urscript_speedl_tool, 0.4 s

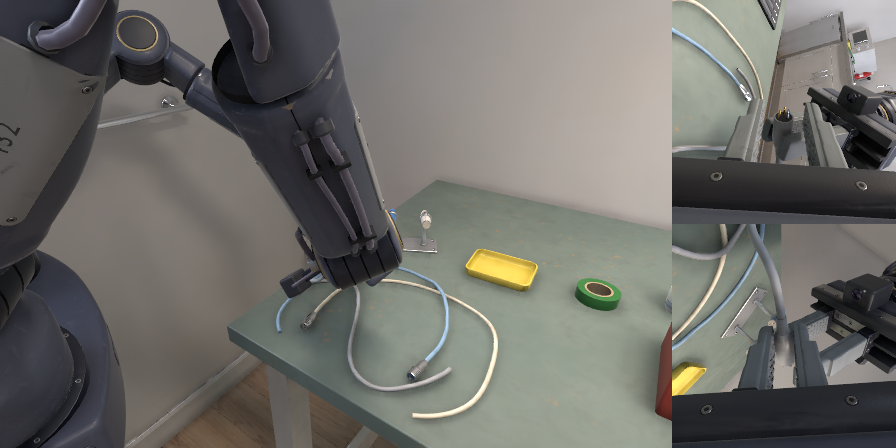R 25 299 537, 4 45 89, -62 -69 38, 15. L 40 289 556, 50 26 -83, -24 -88 -42, 31. Camera 430, -1 46 89, 100 2 0

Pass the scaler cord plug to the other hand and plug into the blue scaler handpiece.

speedl(in_tool([0.000, 0.000, 0.000, 0.00, 0.00, 0.00]), a=5) # right
rq_move(254) # right
speedl(in_tool([0.017, 0.001, -0.025, 0.00, 0.00, 0.00]), a=5) # left
rq_move(154) # left
